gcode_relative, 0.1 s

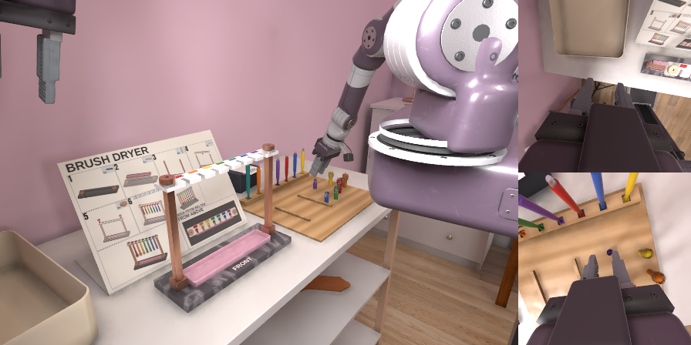R 483 -451 83, 41 -9 -91, -23 -97 -1, 28. L 468 409 447, 24 12 -96, -16 -97 -16, 42. Base. Camera 18 573 486, 54 -77 -35, -82 -57 -1

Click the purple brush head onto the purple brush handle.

T1 G91 G1 X0.3 Y-3.6 Z-2.0
